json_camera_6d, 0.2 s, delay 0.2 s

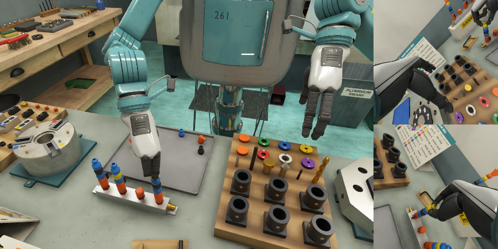R -72 101 483, 3 79 62, 24 60 -77, 3, tips 15 34 124, 16 59 125, 7 44 65. L 252 -21 467, 2 78 63, 28 -61 74, 96, tips 15 12 123, 21 -106 124, 4 -106 125. Base. Camera 533, -2 -77 -63
{"right": {"position": [-0.072, 0.101, 0.483], "rotation": [0.971, -0.167, 0.170, 0.237, 0.595, -0.768], "gripper": 0.003, "thumb": [0.015, 0.034, 0.124], "index": [0.016, 0.059, 0.125], "middle": [0.007, 0.044, 0.065]}, "left": {"position": [0.252, -0.021, 0.467], "rotation": [-0.959, -0.160, 0.233, 0.282, -0.611, 0.740], "gripper": 0.096, "thumb": [0.015, 0.012, 0.123], "index": [0.021, -0.106, 0.124], "middle": [0.004, -0.106, 0.125]}, "base": [0.000, 0.000, 0.000]}

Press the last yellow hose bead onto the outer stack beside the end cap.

{"right": {"position": [-0.072, 0.094, 0.477], "rotation": [0.971, -0.168, 0.168, 0.236, 0.610, -0.756], "gripper": 0.007, "thumb": [0.015, 0.032, 0.124], "index": [0.016, 0.062, 0.125], "middle": [0.007, 0.044, 0.064]}, "left": {"position": [0.251, -0.020, 0.465], "rotation": [-0.959, -0.160, 0.233, 0.282, -0.612, 0.739], "gripper": 0.096, "thumb": [0.015, 0.012, 0.123], "index": [0.021, -0.106, 0.124], "middle": [0.004, -0.106, 0.125]}, "base": [0.000, 0.000, 0.000]}
